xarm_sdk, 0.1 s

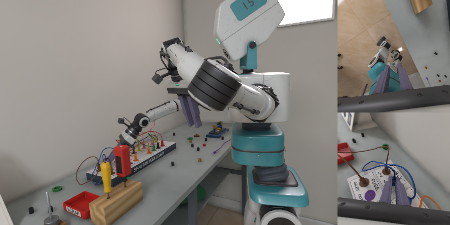R 722 47 916, 58 41 -71, 58 -82 0, 11. L 256 215 1149, -18 -24 -95, 81 -59 0, 24. Base. Camera 115 989 1324, 28 -94 -17, -96 -28 -6
right.set_servo_cartesian([721.6, 47.4, 916.3, -179.8, -45.0, 35.2])
right.set_gripper_position(72)
left.set_servo_cartesian([256.4, 214.9, 1148.6, -180.0, 17.5, 54.1])
left.set_gripper_position(159)
base.move(0.0, 0.0, 0.0)

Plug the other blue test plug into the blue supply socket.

right.set_servo_cartesian([721.6, 47.5, 918.3, -179.8, -45.1, 34.7])
right.set_gripper_position(0)
left.set_servo_cartesian([256.1, 214.7, 1149.0, -180.0, 17.4, 54.1])
base.move(-0.1, -0.1, 0.0)
